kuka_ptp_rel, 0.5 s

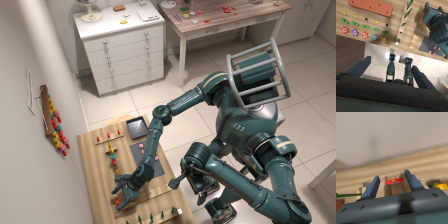R joints 78 0 -86 57 37 -65 -111, 680 31 96, 70 -1 -71, -2 -100 -1, 68. L joints 130 43 -98 95 121 -107 54, 416 206 369, 0 0 -100, 0 -100 0, 110. Torso joints 353. Base. Camera 633 484 1165, -27 -59 -76, -91 40 0

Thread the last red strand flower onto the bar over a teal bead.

R: PTP_REL {A1 -3.01, A2 -1.20, A3 -1.30, A4 -3.24, A5 -2.27, A6 3.42, A7 1.06}
